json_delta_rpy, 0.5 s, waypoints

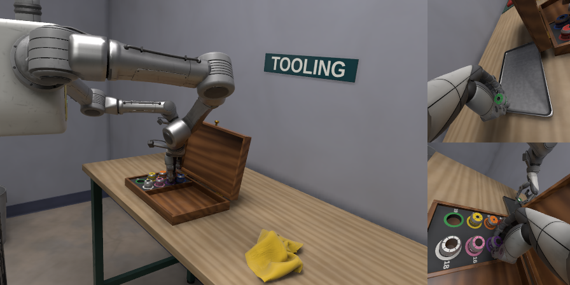R 515 90 47, 0 0 -100, 43 90 0, 24, tips 15 30 134, 26 71 135, 7 70 135, -11 47 60. L 700 361 40, 0 0 -100, -65 76 0, 24, tips 15 -30 134, 25 -70 135, 6 -70 135, -11 -44 67. Base. Camera 21 -1076 534, 49 84 -26, 87 -49 7

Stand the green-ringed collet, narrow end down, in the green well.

{"right": {"position": {"x": -0.1, "y": -0.2, "z": 0.6}, "grip": 0.09, "thumb": {"thumb_x": 1.0, "thumb_y": 25.5, "thumb_z": -8.9}, "index": {"index_x": -2.2, "index_y": -13.2, "index_z": -4.0}, "middle": {"middle_x": -0.3, "middle_y": -11.9, "middle_z": -4.5}, "ring": {"ring_x": 0.0, "ring_y": -0.6, "ring_z": 0.1}}, "left": {"position": {"x": 0.4, "y": 0.2, "z": 38.9}, "grip": 0.08, "thumb": {"thumb_x": 1.9, "thumb_y": -26.1, "thumb_z": -9.3}, "index": {"index_x": -2.0, "index_y": 15.6, "index_z": -4.8}, "middle": {"middle_x": -0.1, "middle_y": 13.7, "middle_z": -4.9}, "ring": {"ring_x": 0.0, "ring_y": -1.2, "ring_z": -6.0}}, "base": {"forward": 0.0, "left": -0.1, "turn_left": 0.0}}
